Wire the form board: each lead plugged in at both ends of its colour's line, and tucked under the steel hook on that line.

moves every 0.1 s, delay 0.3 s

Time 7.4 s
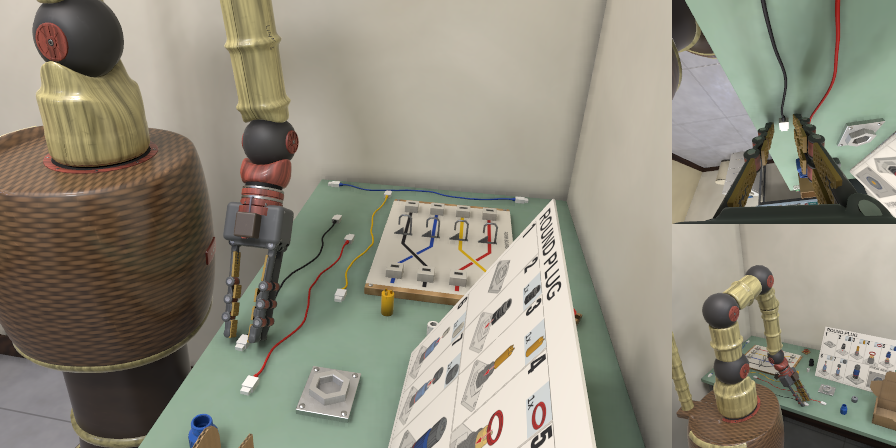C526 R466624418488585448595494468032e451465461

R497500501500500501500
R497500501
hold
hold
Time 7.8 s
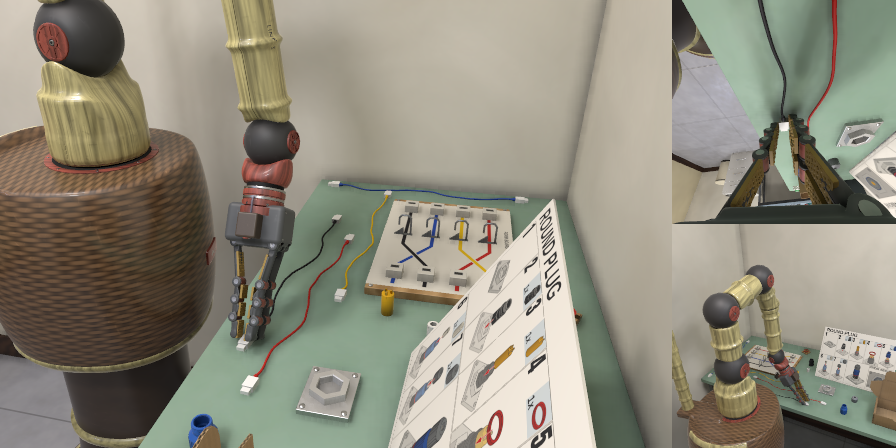C526 R466624418488585448595494468016e451464461

hold
R499498500
R499495501
R500489503502500499500
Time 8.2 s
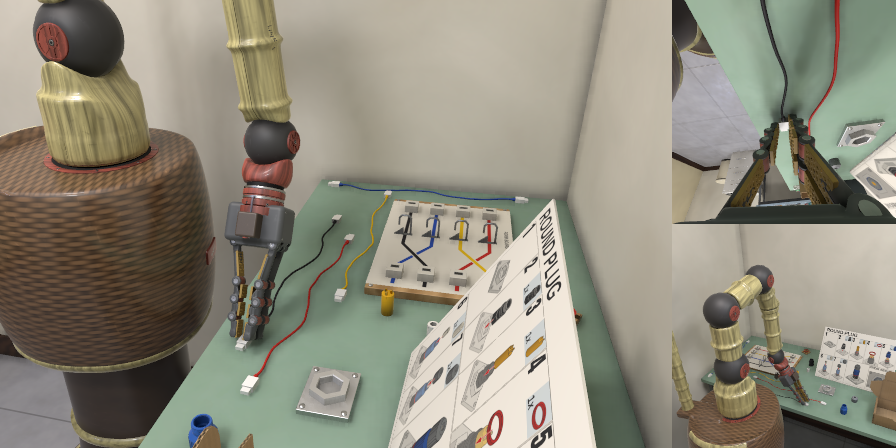C526 R466624419487585448595495468015e452464461

R501484505504500499500
R503477507506500498500
R505471510508500498500
R508464513511500497500
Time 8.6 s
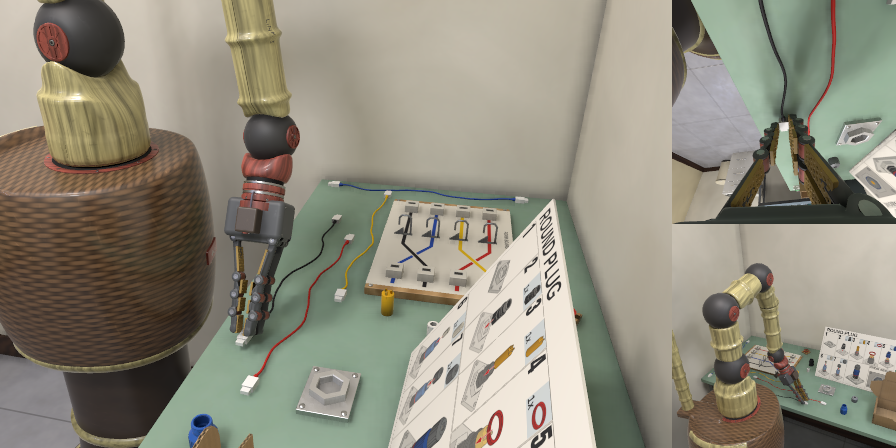C526 R466622419488586450595495468015e451463461

R510460515513500496500
R512456517515500496500e469459503
R514453519517500496500
R515451520517500495500
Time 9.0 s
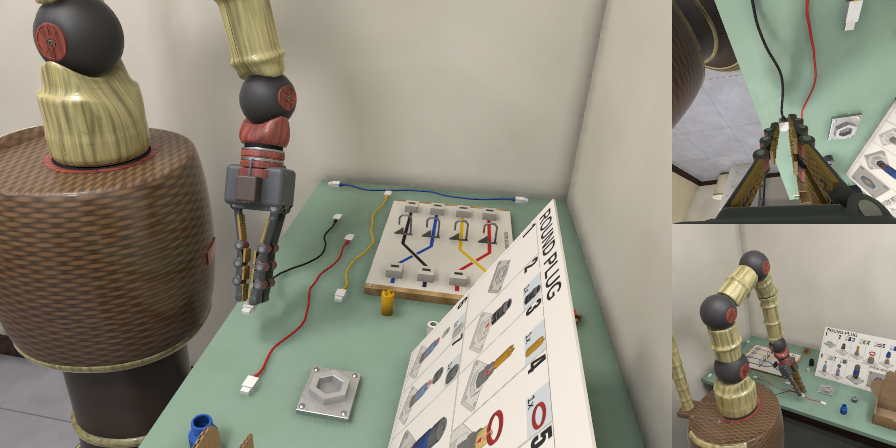C526 R469609424492592461595495468015e444450462

R515454519517499496500
R519457517517499496500
R523461515517500496500
R529467513517500495500
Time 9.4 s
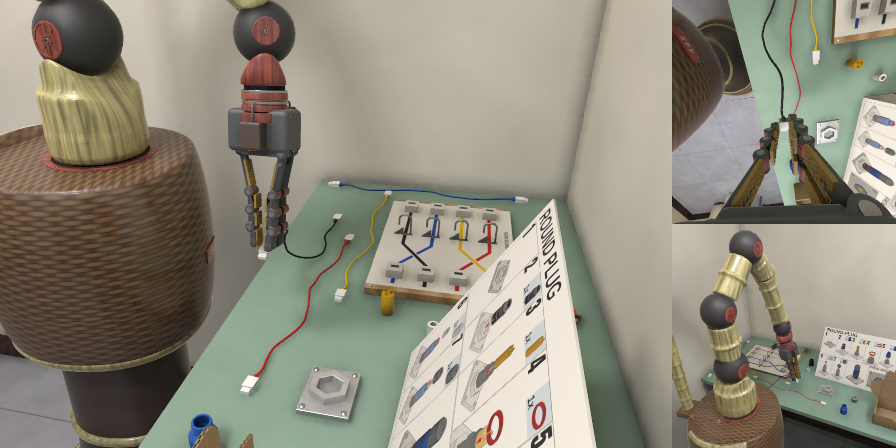C526 R474591432498598481594495467015e432433463

R535473510518499495500
R542481506518499495500
R548488504518499494500
R551495504518499494500
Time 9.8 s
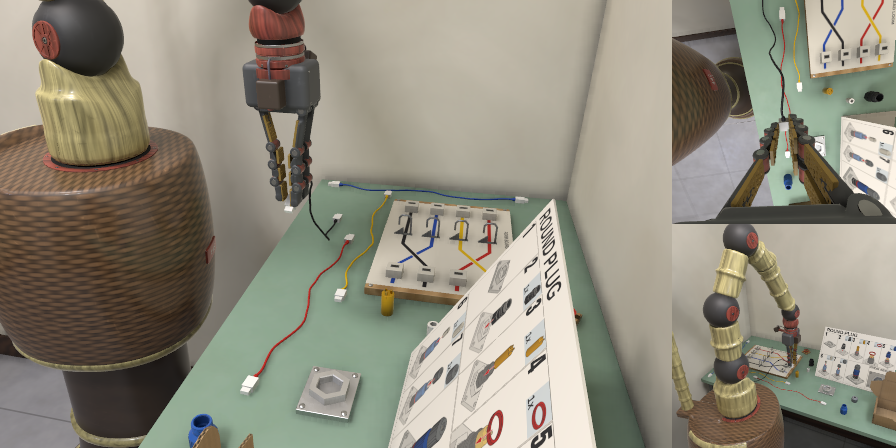C526 R486575438505600507595498468015e425425463

R553499505518499494500
R552503508517499494500
R551506511517500494500
R547511514517500494500
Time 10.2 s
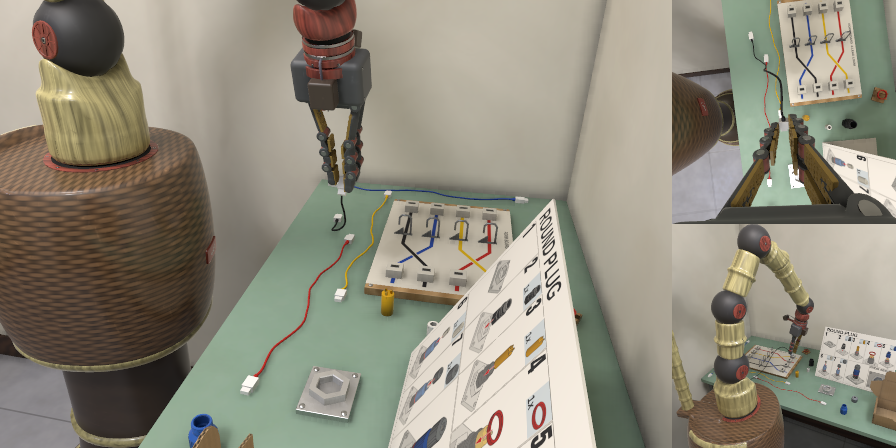C526 R504572440510595528595499469015e434428457

R542517514517500494500
R534525513517500494500
R526530512517500494500
R517535509517500494500
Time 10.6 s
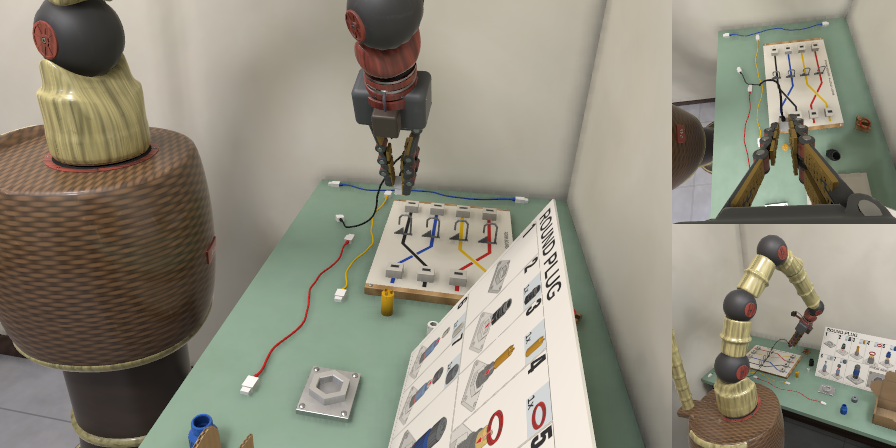C526 R525576444516585549595500470015e450438447

R511538507517500494500
R505540505516500494500
R501540503513500495500
R499536502510500496500
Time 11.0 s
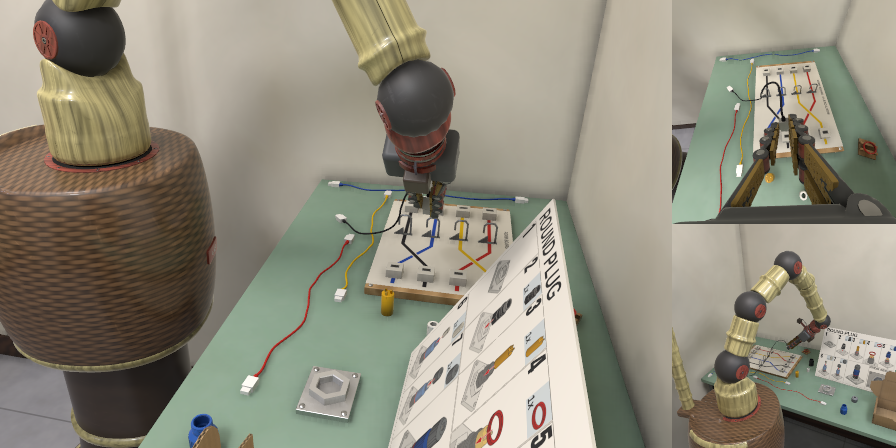C526 R535588448520570568596500471015e465454436

R498531502508500498500
R498523502505500499500
R499517502502500499500
R499510501
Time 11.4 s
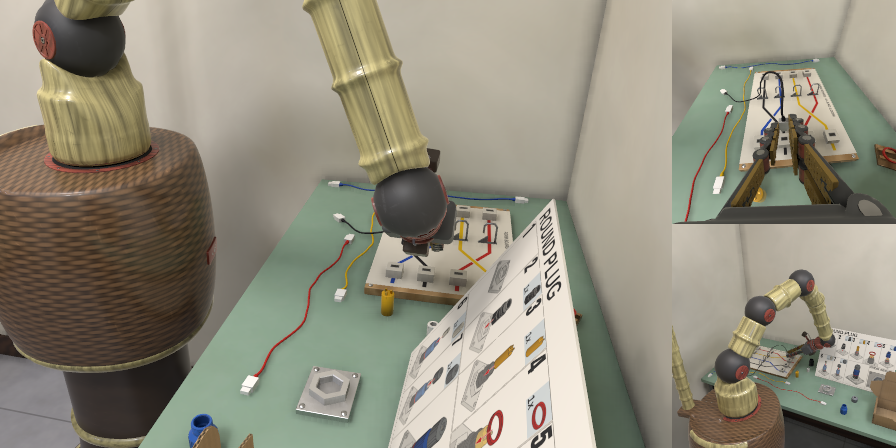C526 R536606449524555580596500472015e476477423

R498506501
R499502501
hold
hold
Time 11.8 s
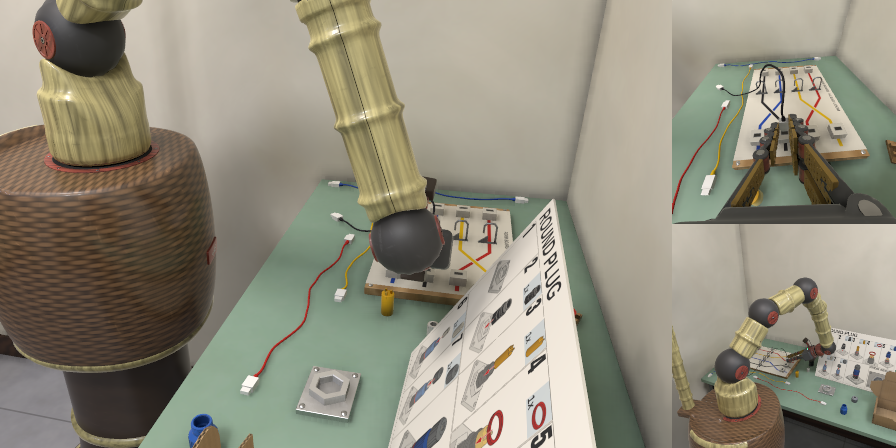C526 R536611449524553581596500472015e478482421

hold
hold
hold
hold
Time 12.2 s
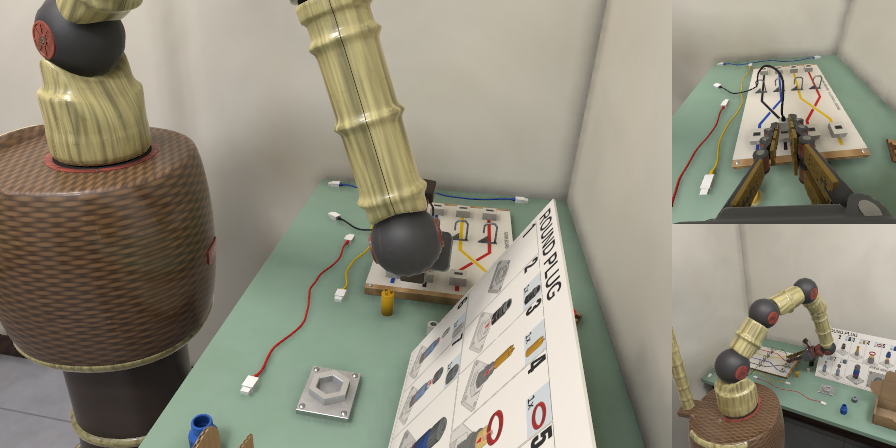C526 R536612449524553581596500472015e478483421

hold
hold
R499498502
hold
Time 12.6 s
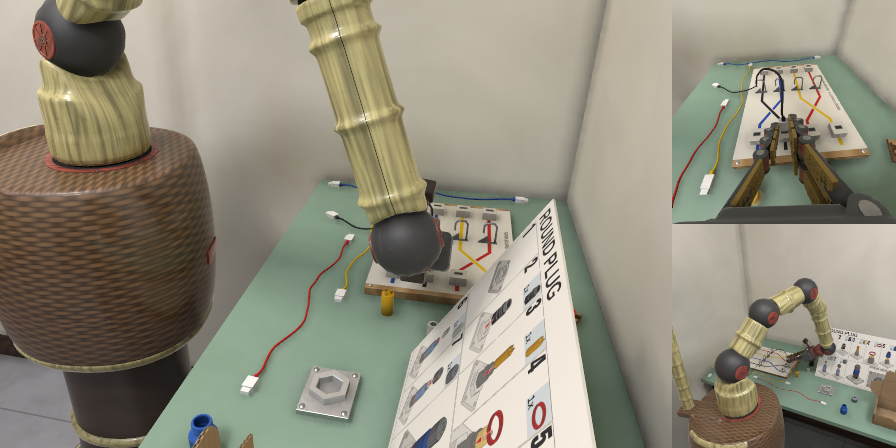C526 R536612449524553581596500472015e478483421

hold
hold
hold
hold
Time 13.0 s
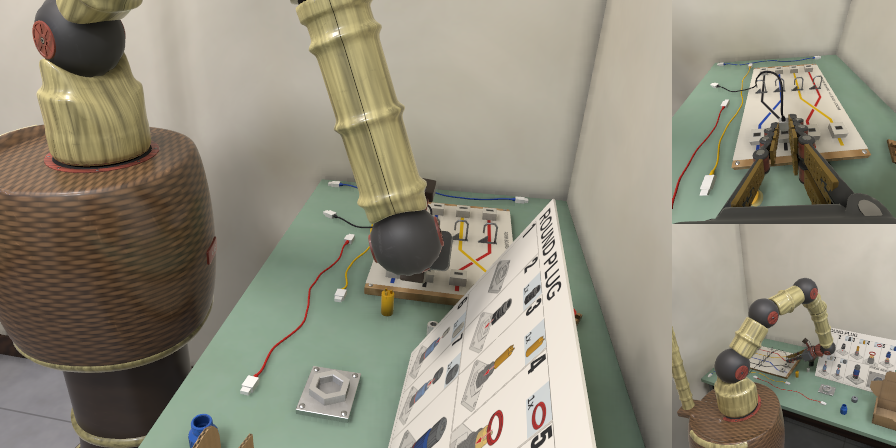C526 R536612449524553581596500472015e478483421

hold
hold
hold
R500497504
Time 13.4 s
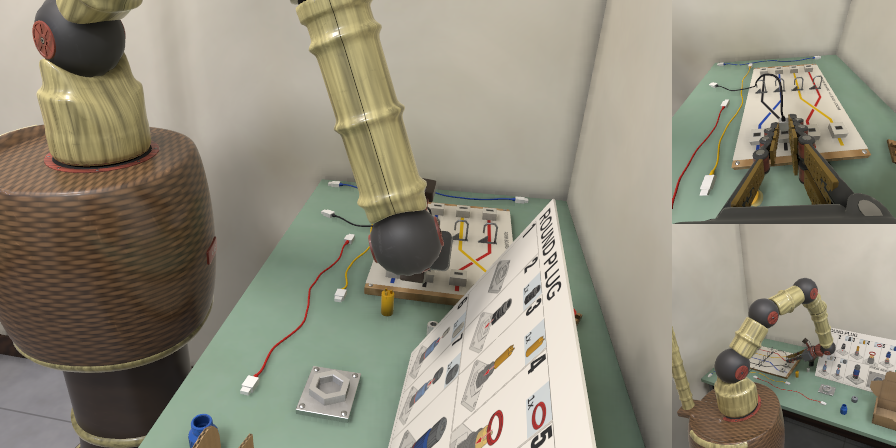C526 R536612449524553581596500472015e478483421

R501496506
hold
R500497502501501499500
hold
R499499500500500500500
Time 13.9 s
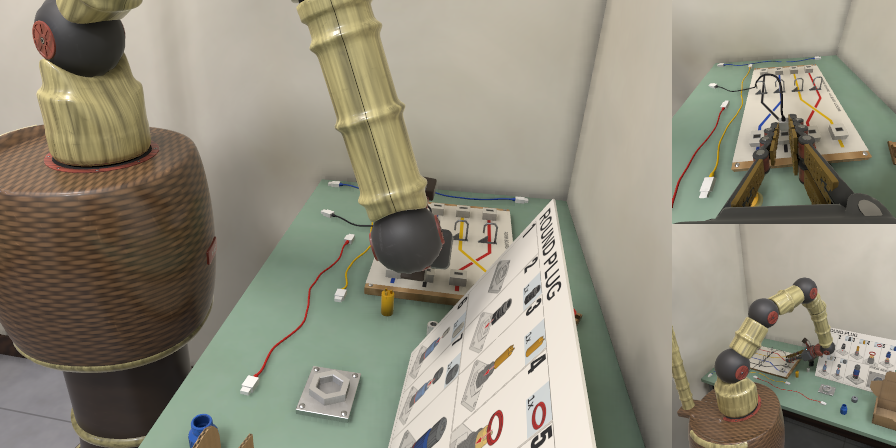C526 R537611450524553581596500472015e478482422

R499499501
hold
hold
hold
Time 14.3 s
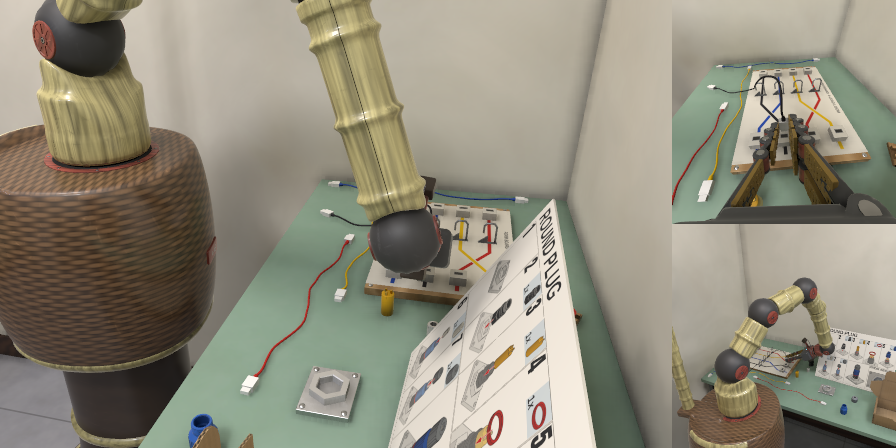C526 R537611450525552582596500471015e478482422

R498502499
R498506499
R498508499
R499507501
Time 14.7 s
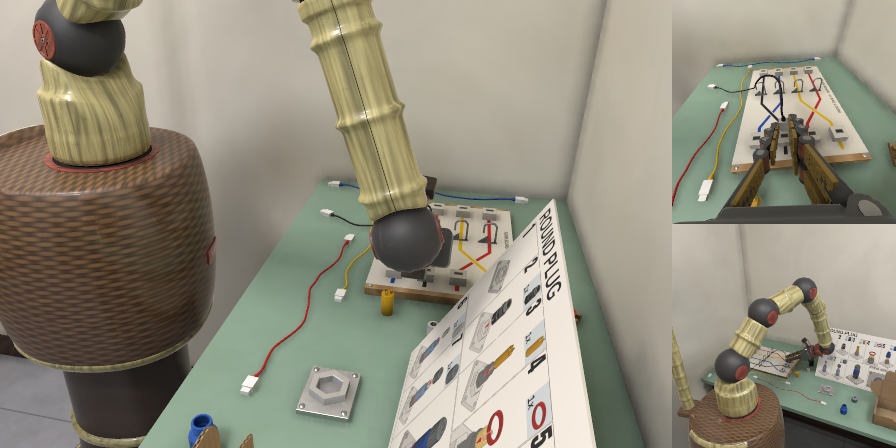C526 R537611451524553581596500472015e478482422

R499504502
R500502503
R500501502
R500501502
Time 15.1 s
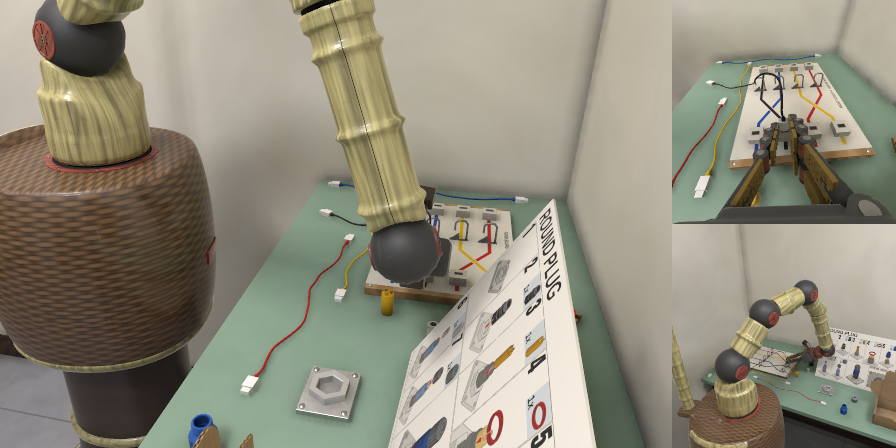C526 R536615450524553582596500472015e479485421

R499501502
R499500502
R499500502
hold
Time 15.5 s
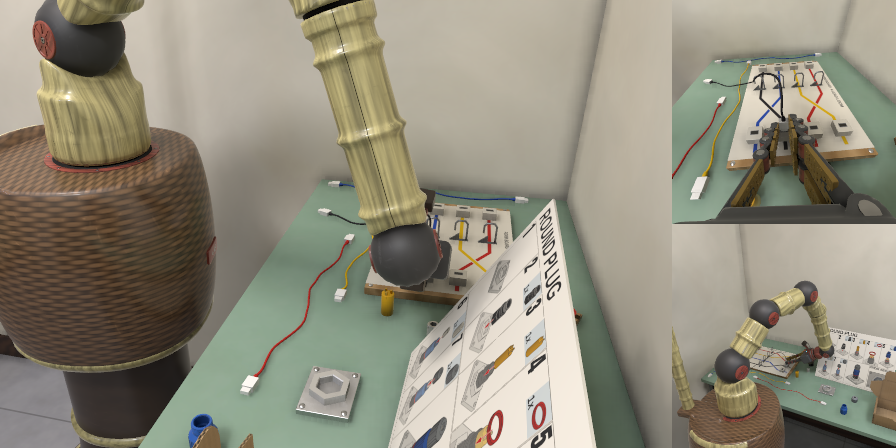C526 R537616451524553581596500472015e480486421

R499500502
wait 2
R500500502
R501500501
R501500501501501502500
R501500501501503503500
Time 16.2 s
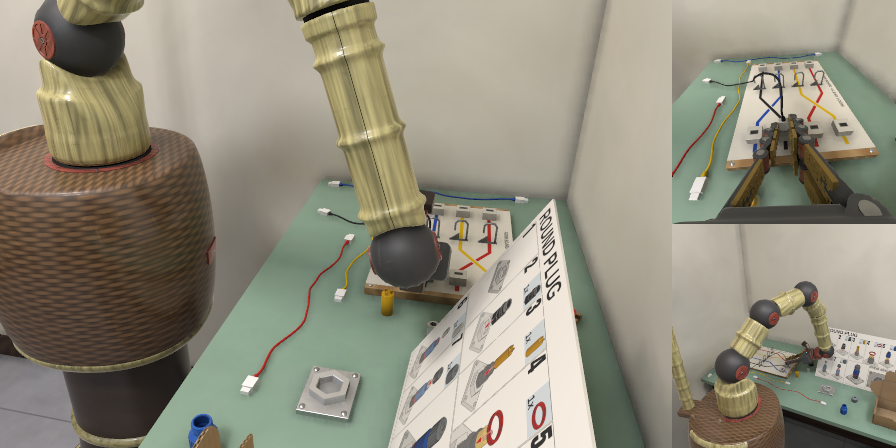C526 R537616451524553581596500471015e480487421

R500500502501503503500
R498500502500502502500
R497500502
R496500503499500499500
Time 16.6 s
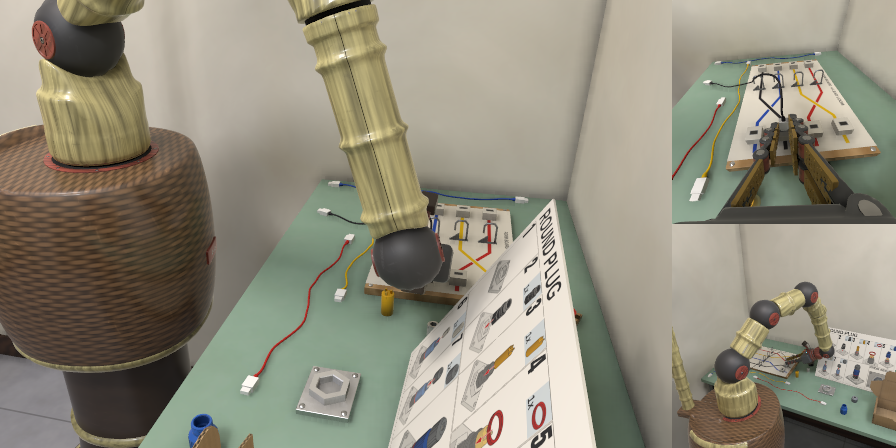C526 R537617451524552582595503470015e480487421

R496500503499497496500
R496500503498495494500
R497501503498495495500
R498501503
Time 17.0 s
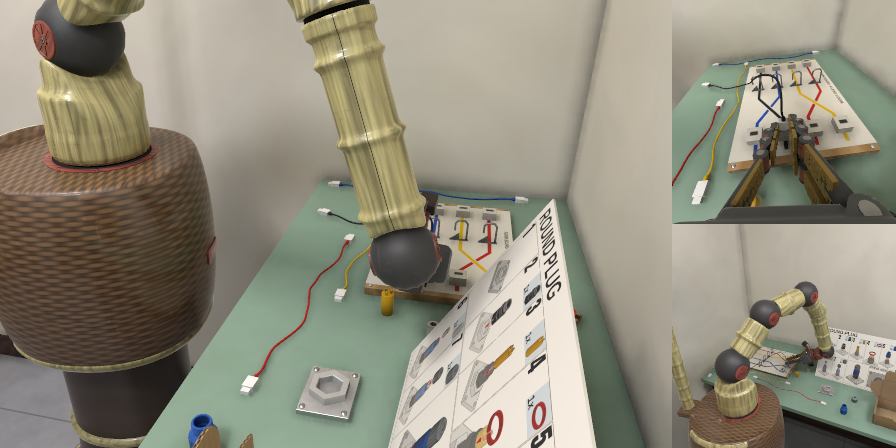C526 R537617451526552581595502469015e480487421

R499502503500500501500
R500502503501502503500
R500502503500502503500
hold
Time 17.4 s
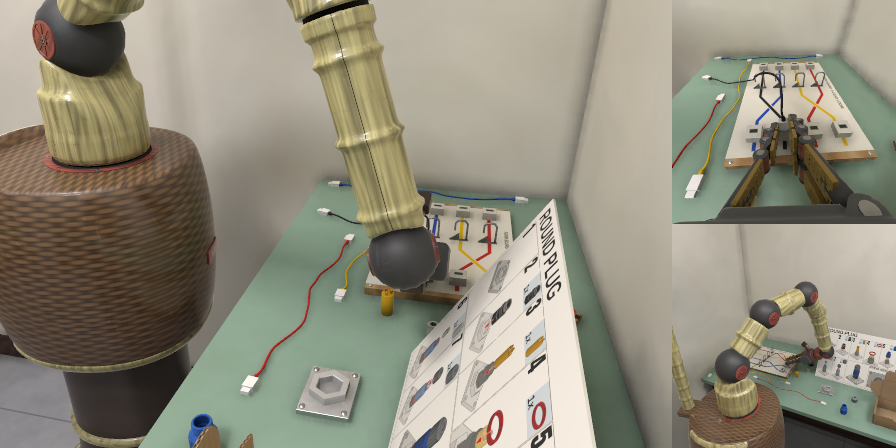C526 R537617451525552582596496473015e480487421

hold
R499503503496500501500
R499504503492500502500
R499504503488500503500
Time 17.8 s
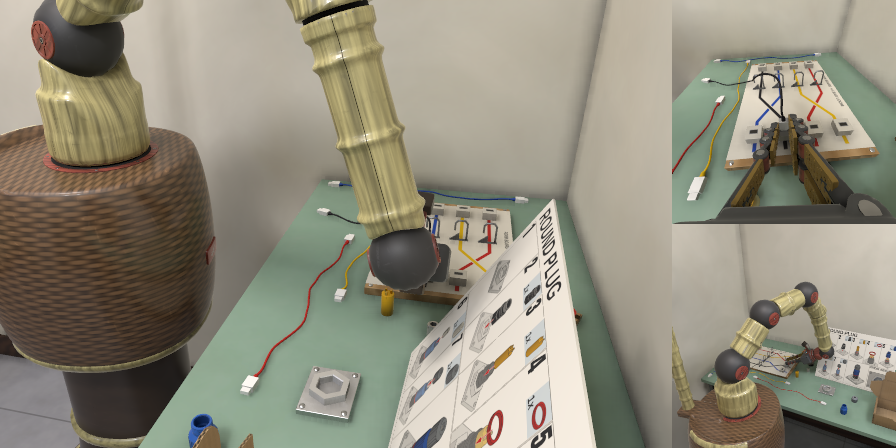C526 R537617451525552581596499471015e480487421

R499505502486500504500
R498506502485500504500
R498507502485500504500
R498509502489500503500
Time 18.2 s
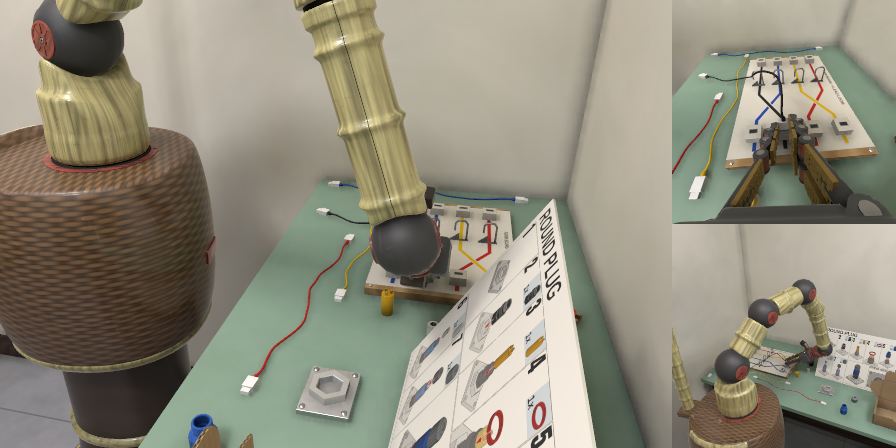C526 R537617451524559577596499471015e480483424

R499509503
R498510503500500500500
R498511503503500499500
R498511504
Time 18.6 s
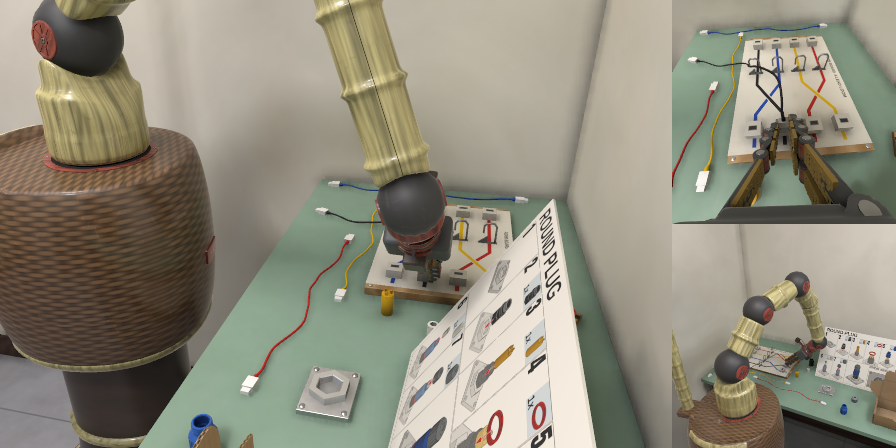C526 R537617451521572567596498471015e479476430

R498510504500500501500
R498509504498500501500
hold
hold
